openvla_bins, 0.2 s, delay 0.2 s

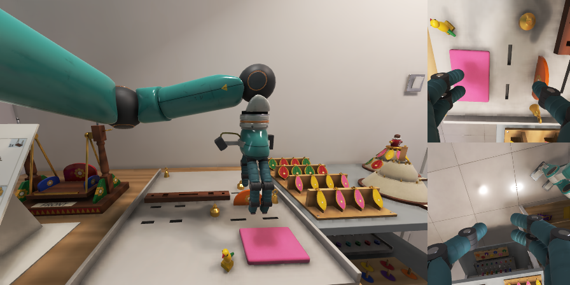R 466 0 -211, 0 98 21, -100 -2 9, 29, tips 0 -24 145, 12 23 146, -12 23 147. L 86 114 330, 1 98 20, -4 -20 98, 85, tips 0 52 146, 12 -51 147, -12 -51 147. Base. Head 46 11. Camera 285, 0 -98 -20

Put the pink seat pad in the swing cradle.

128 128 128 128 128 128 60 128 128 128 128 128 128 128 128 128 140 134 117 128 128 128 173 128 128 128 128 128 128 128 128 128 128 128 128 128 128
